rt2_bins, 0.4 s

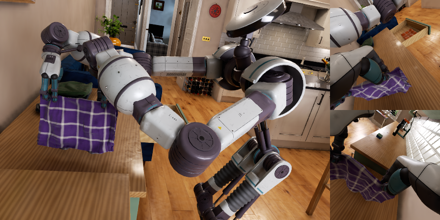R 900 69 1082, 1 1 -100, 2 100 1, 0, tips 20 44 153, 30 61 154, 5 59 153. L 705 72 1079, -1 0 -100, 0 100 0, 0, tips 21 -45 153, 30 -63 155, 5 -59 153. Base. Camera 668 1022 1436, -21 -91 -35, -97 16 15

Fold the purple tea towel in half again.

0 128 107 110 130 128 128 255 128 128 128 128 128 128 128 128 128 128 106 110 129 128 128 255 128 128 128 128 128 128 128 128 128 128 128 128
